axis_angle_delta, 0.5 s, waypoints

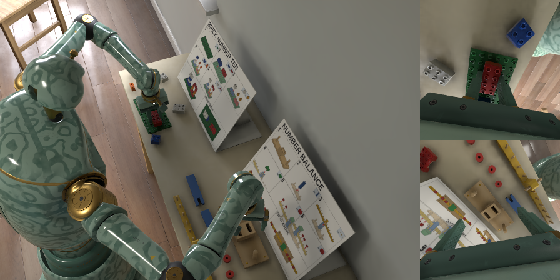R 456 -418 165, 1 0 -100, -81 58 0, 110. L 456 188 31, 1 0 -100, -99 13 -1, 31. Base. Camera 94 -888 1374, 29 52 -80, 86 -51 -2

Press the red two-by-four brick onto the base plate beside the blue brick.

right position: 0.0 0.0 0.0
left position: 0.0 -0.1 -1.0; rotation: -0.43 -0.08 0.90 0.8; gripper: 0.0
base: 0.0 0.0 0.0
